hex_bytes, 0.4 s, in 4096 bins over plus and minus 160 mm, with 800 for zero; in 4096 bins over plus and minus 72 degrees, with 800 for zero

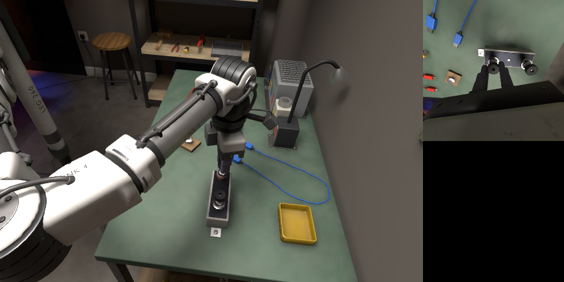R 48 445 394, 0 100 1, 20 1 -98, 24. Base. Camera 1408, 3 69 72, 100 -4 0

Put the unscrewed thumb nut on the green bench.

8037FF8068058016F2E26800800800
